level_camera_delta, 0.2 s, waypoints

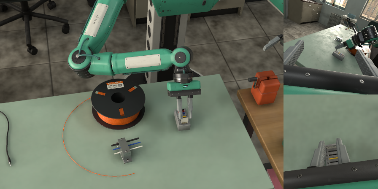R 187 1181 1012, 9 78 -62, -99 0 -14, 23. L 507 1012 1137, -78 7 -62, -62 -13 77, 110. Camera 1252, 2 73 68, 100 -3 0

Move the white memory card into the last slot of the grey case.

R500503500500500500477 L500500500500500500500
